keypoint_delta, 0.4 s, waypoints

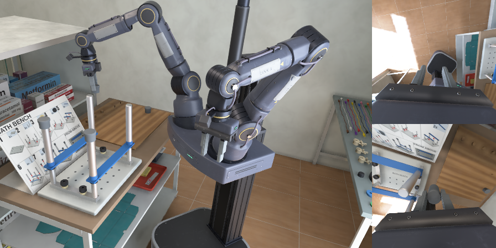R -389 553 1335, 12 99 1, -5 -1 100, 33. L 115 479 721, 0 100 0, -83 0 55, 42. Base. Camera 1618, 4 47 88, 100 -8 0

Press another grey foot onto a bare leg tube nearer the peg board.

R496450418507499507495499497 L500500500 B500500500
